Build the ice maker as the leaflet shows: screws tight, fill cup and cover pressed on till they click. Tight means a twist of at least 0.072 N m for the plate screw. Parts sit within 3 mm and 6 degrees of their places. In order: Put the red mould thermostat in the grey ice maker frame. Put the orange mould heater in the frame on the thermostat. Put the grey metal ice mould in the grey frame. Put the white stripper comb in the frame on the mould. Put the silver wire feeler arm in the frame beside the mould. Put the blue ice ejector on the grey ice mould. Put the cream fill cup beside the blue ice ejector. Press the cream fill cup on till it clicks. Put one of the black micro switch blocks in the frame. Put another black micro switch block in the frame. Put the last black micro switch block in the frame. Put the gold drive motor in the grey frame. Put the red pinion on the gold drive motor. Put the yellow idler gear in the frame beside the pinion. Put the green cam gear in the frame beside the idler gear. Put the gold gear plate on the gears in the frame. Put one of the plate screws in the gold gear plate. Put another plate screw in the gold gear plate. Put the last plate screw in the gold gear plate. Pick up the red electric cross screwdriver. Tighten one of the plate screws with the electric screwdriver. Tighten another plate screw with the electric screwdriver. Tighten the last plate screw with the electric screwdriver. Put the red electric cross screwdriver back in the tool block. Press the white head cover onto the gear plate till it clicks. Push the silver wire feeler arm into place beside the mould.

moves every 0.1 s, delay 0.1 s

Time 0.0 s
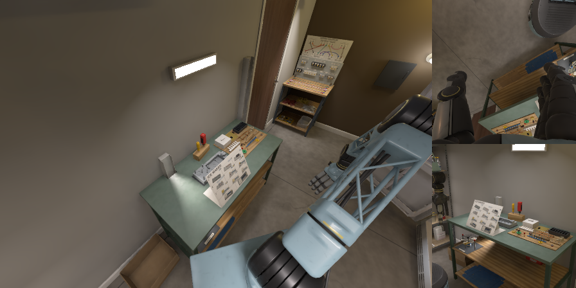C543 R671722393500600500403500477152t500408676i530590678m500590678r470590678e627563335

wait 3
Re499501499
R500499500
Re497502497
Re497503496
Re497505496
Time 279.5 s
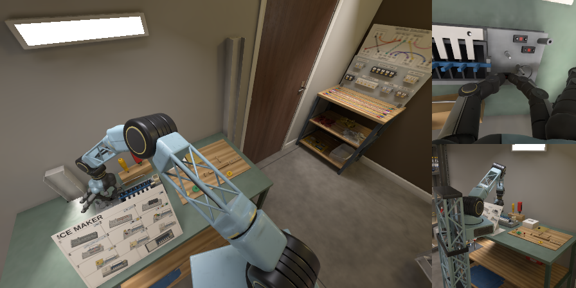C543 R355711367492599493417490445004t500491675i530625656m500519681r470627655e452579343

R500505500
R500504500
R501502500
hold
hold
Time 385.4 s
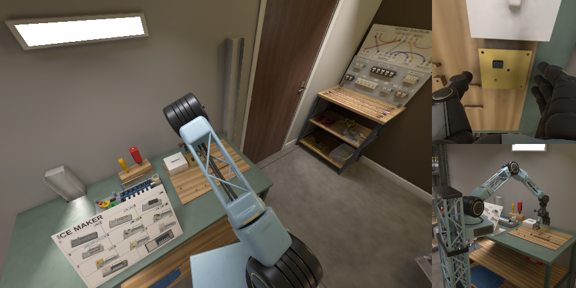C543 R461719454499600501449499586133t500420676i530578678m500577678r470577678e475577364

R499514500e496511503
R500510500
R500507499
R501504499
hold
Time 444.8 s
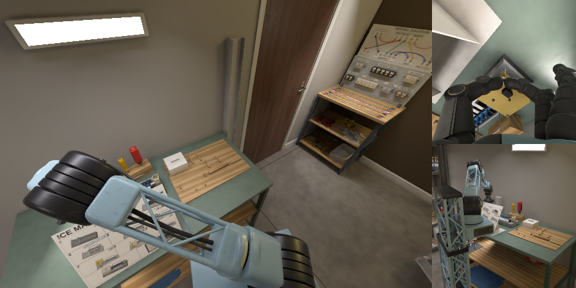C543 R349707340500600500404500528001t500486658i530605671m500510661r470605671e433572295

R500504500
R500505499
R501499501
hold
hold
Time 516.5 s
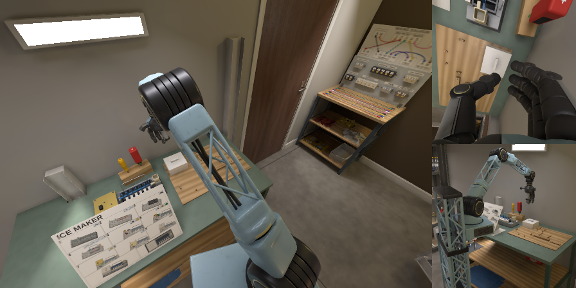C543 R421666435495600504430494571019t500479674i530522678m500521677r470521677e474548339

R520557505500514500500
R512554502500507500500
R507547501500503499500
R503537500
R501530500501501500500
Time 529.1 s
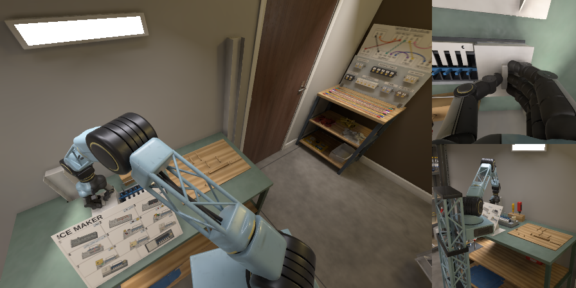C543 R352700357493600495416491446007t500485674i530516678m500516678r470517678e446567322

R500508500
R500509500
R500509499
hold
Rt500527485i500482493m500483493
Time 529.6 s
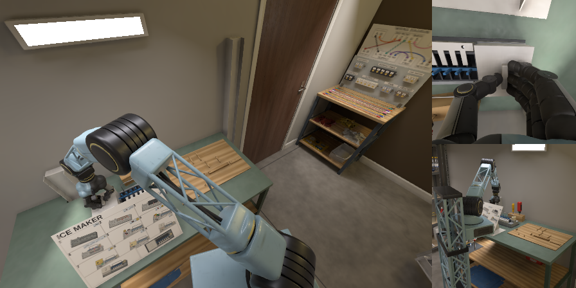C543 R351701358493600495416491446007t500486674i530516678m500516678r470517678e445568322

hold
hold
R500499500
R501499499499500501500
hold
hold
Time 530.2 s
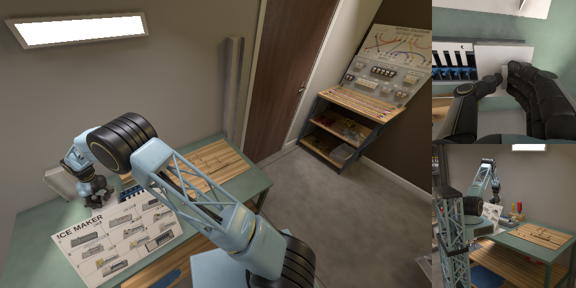C543 R352701357492600494416490446007t500485674i530516678m500516678r470517678e446567322

R501499499
hold
hold
R501498499
R501497499
hold
hold
hold
R501499500
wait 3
Rt500517492i500489496m500490496r500489496
Rt500503499i500498500m500498500r500498500
Rt500499500i500501500m500501500r500501500
hold
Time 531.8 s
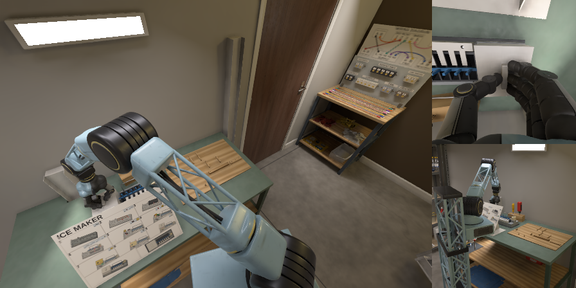C543 R352701357492600494416490446009t500484674i530516678m500517678r470517678e446567323

Rt500500499i500501499m500501499r500501499
Rt500499499
Rt500496500i500503500m500503500r500503500
Rt500496500i500504500m500504500r500504500
Ri500503500m500503500r500503500
Ri500501500m500501500r500501500
R500500500t500499500m500499500
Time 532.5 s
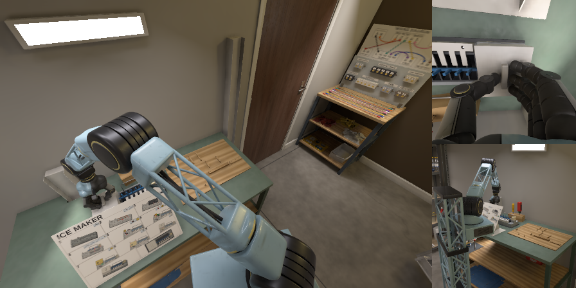C543 R352701357492599494416490446019t500480674i530521678m500522678r470522678e446567323

Rt500501500r500499500
Rt500501500
hold
R500498500
R501494499
R501490499t500499501i500501500
R501489500t500497501m500501500
R501492500t500496501
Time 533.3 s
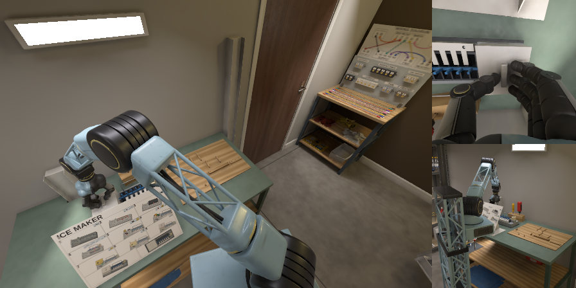C543 R352698357492599494416490446017t500480674i530521678m500521678r470521678e447566323

R500495500t500497501r500501500
R500496500
Rt500498501
hold
hold
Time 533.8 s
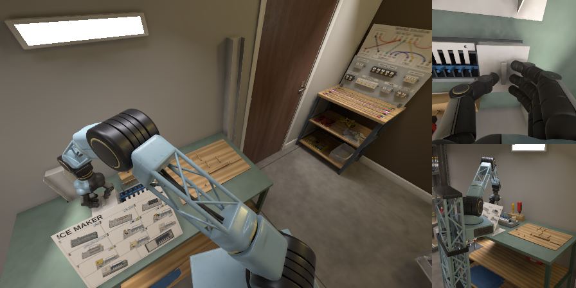C543 R352696357492599494416490446022t500476676i530522678m500522678r470522678e447564322

R501493501500501500500t500498500i500502500m500502500r500501500
R503487503500504500500
R506483509500510499500
R510486514500516499500
R512490518500523499500
R514494520501529498500
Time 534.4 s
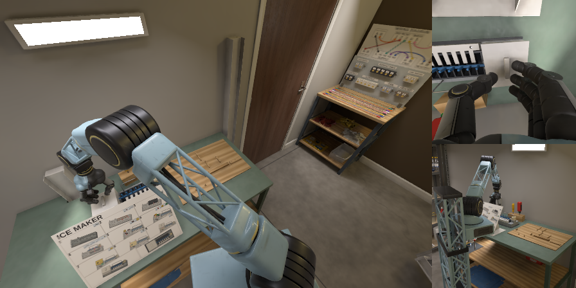C543 R355690361492600496408491461025t500475676i530524678m500523678r470523678e450560321

R514496520501532497500
R513498519500533497500
R512499519500533498500
R513499519500533498500
R513500518500533498500e493504492
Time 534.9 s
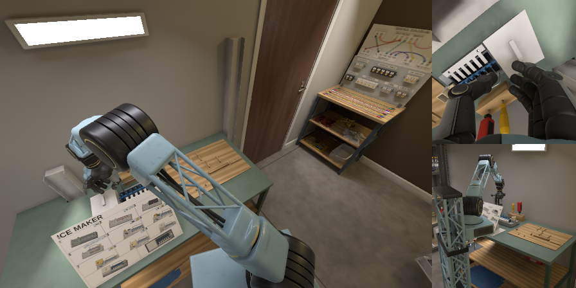C543 R361689371495600499401495511025t500475676i530524678m500523678r470523678e449559318

R512501519500533498500
R512502519499532498500
R513503520499531498500
R513505519499528498500
R511507516499523498500
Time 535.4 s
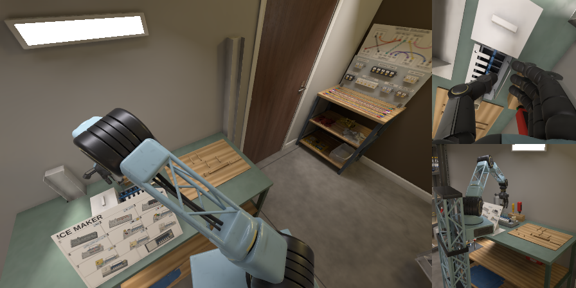C543 R367689380498600500422498563025t500475676i530524678m500523678r470523678e446562316

R509511515500518499500
R508515513500513500500
R506516508500508500500
R503514503
R500510500
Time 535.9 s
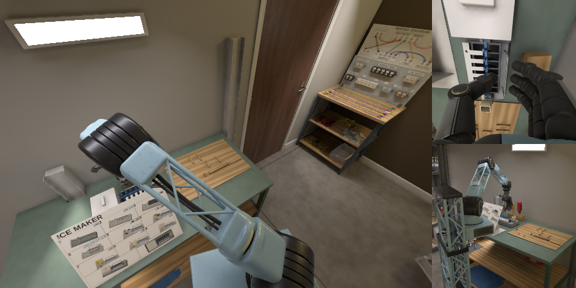C543 R372696387500600499445501584025t500475676i530524678m500523678r470523678e444567319

R500506499500500500500
hold
hold
hold
hold
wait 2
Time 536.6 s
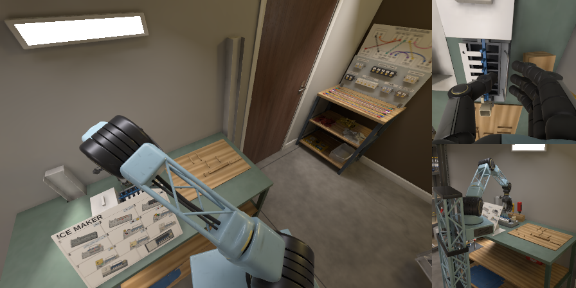C543 R372698387500600499445501584025t500475676i530524678m500523678r470523678e444568320

R500505500
R500511500
R500514500
R500512500
R500508500
R500504500
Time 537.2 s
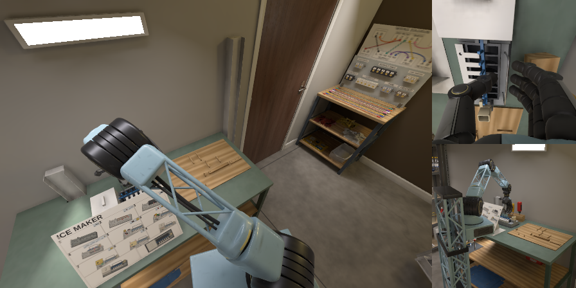C543 R372703387500600499445501584025t500475676i530524678m500523678r470523678e442571321

hold
R501500500
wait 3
Rt500503500i500496500m500497500r500497500
Rt500505500i500495500m500496500r500495500
Ri500495500m500496500
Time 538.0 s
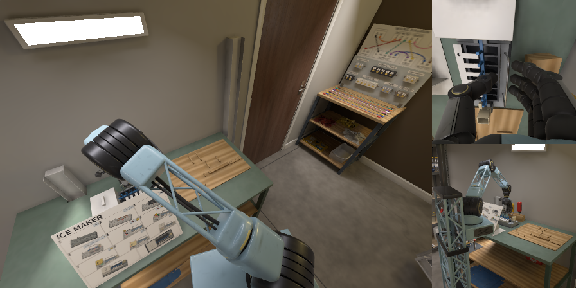C543 R372704387500600499445501584023t500476676i530522678m500522678r470522678e442571321

Rt500505500i500495500m500496500r500495500
Rt500505500i500495500m500496500r500495500
Rt500505500i500495500m500496500r500495500
Rt500505500i500495500m500496500r500495500
Rt500505500i500495500m500496500r500495500
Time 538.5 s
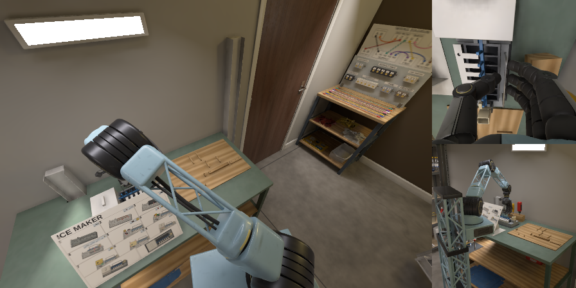C543 R372704387500600499445501584010t500483676i530515678m500517678r470515678e442571321

Rt500505500i500495500m500496500r500495500
Rt500505500i500495500m500496500r500495500
Rt500499500i500495500m500496500r500498500
Rt500499500i500500499m500496501r500500499
Ri500500499m500496500r500500499
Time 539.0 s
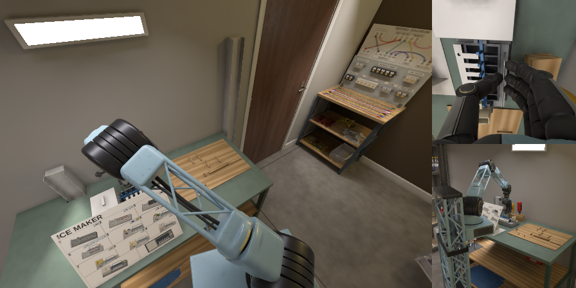C543 R372704387500600499445501584002t500485676i530510679m500511678r470510678e442571321

Rt500504499i500498499m500500499r500498499
Rt500506498i500496499m500500499r500496499
hold
hold
Rm500499499
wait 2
R500500501500503500500
R499501501500507500500
hold
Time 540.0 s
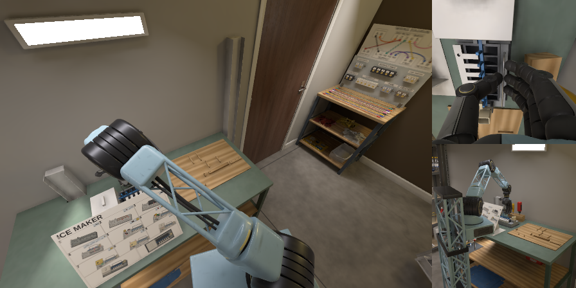C543 R372704387500600499449501586001t500486676i530509678m500510677r470510678e442572320

R500501500
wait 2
Rt500502499i500499500r500498499
Rt500499500i500499500r500499500
Ri500501500m500501500r500501500
Rt500499500
Rt500499500i500502500m500502500r500502500
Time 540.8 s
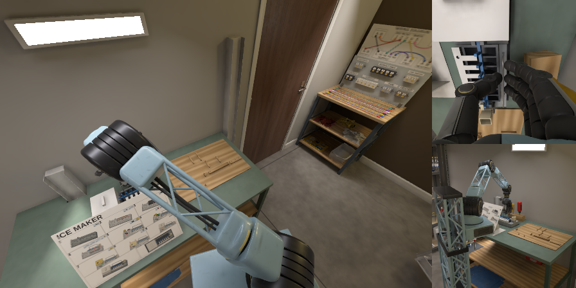C543 R372704387500600499450501587003t500484676i530509678m500510677r470512679e442572320

Rt500499500i500502500m500502500
Rt500495500i500506500m500506500r500505500
Rt500493500i500510500m500509501r500508500
hold
hold
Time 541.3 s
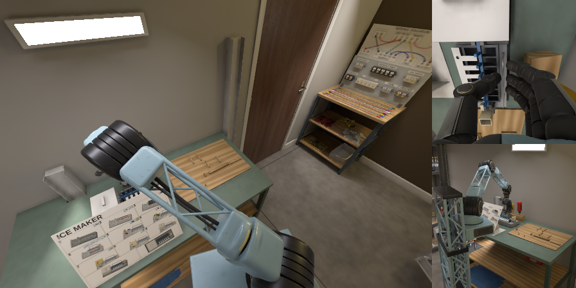C543 R372704387500600499450501587014t500480676i530516678m500517678r470517678e442572320

Ri500503500
Rt500500499
hold
hold
hold
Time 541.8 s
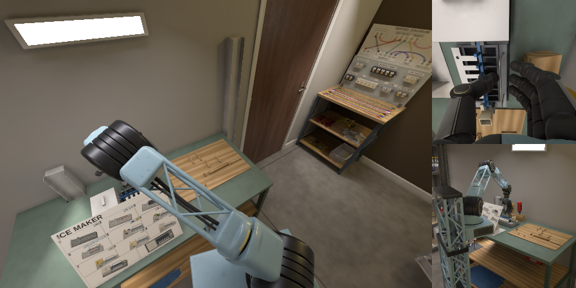C543 R372704387500600499450501587019t500478676i530520678m500520678r470521679e442572320

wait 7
Rt500503500i500497500m500497500r500495499
Rt500504500i500495500m500495500r500494499
Rt500504500
Rt500504500i500495500m500495500r500495500
Rt500504500i500495500m500495500r500496500
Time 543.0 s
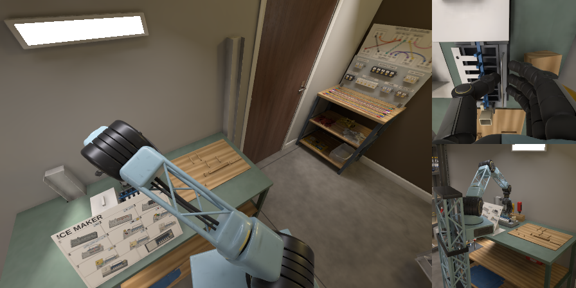C543 R372704387500600499450501587012t500481676i530516678m500516678r470515678e442572320

Rt500504500i500495500m500495500r500496500
Rt500504500i500495500m500495500r500495500
Rt500504500i500495500m500495500
Rt500501500i500499500m500499500r500500499
Rt500503499i500500499m500499499r500499499
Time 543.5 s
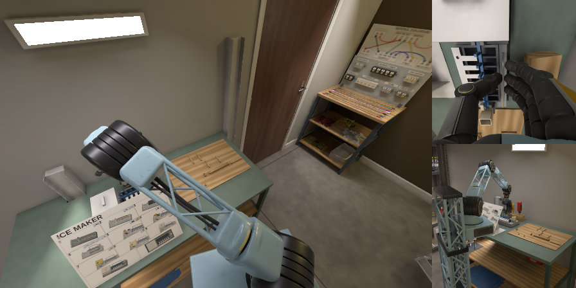C543 R372704387500600499450501587002t500485676i530509678m500510679r470511678e442572320

Rt500503498i500500499
Rt500504498i500498499m500498499r500496499
hold
Rm500497499
Ri500499500
hold
R500499501500501500500
hold
